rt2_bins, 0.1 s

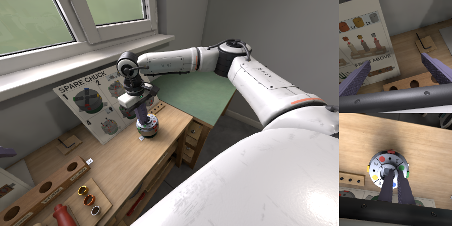R 488 -139 105, 0 -1 -100, -33 94 -1, 11. L 506 321 193, 57 10 -82, 17 -98 0, 128. Base. Camera 137 -46 504, 58 -39 -71, -56 -83 0

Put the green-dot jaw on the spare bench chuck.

0 128 128 126 128 128 128 255 128 128 128 128 128 128 0 128 128 128
